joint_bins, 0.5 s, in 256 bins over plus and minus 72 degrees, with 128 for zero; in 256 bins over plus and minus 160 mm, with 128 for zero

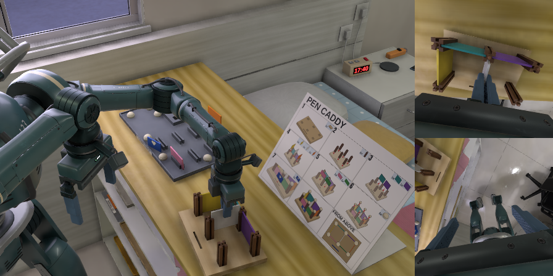R joints 124 21 -89 101 -56 96 -98, 352 -27 332, 0 0 -100, 0 -100 0, 110. L joints 80 42 -79 83 82 -94 81, 533 247 99, 0 0 -100, 67 -75 0, 3. Torso joints 412. Base. Camera 799 -563 980, -29 74 -60, 93 37 1

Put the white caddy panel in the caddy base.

128 128 128 128 128 128 128 255 124 128 127 127 125 132 127 0 128 128 128 128
